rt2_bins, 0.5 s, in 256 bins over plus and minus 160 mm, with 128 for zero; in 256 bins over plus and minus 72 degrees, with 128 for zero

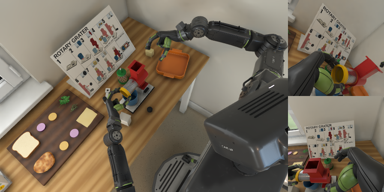R 492 -307 259, 17 68 -72, 97 -25 -1, 75, tips 15 2 124, 24 92 125, 6 91 126, -10 41 66, -21 39 60. L 528 -96 141, -1 -99 -17, -100 1 0, 51, tips 15 -14 124, 24 -79 125, 6 -80 125, -10 -43 56, -22 -41 51. Base. Camera 132 189 1003, 32 -34 -88, -80 -59 -6

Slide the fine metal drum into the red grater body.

0 128 128 128 128 128 128 58 128 128 128 128 128 128 128 128 128 128 128 128 128 128 128 128 116 128 128 128 128 159 128 128 128 128 128 128 128 128 128 128 128 128 128 128 128 128 128 128
